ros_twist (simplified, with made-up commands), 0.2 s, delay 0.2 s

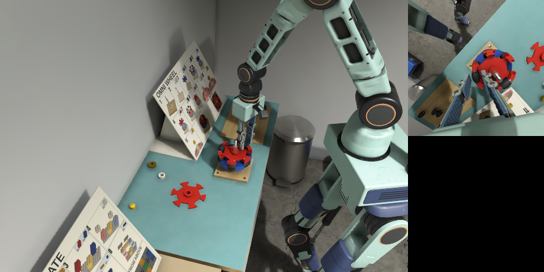R 332 -209 103, 0 0 -100, 80 61 0, 31. Base. Camera 603 796 996, -10 -76 -65, -99 12 0

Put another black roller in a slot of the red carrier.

twist: {linear: {x: -0.031, y: -0.064, z: 0.073}, angular: {x: 0.00, y: 0.00, z: -0.20}}
gripper: {position: 0.031}
cmd_vel: {linear: {x: 0.000, y: 0.000}, angular: {z: 0.00}}
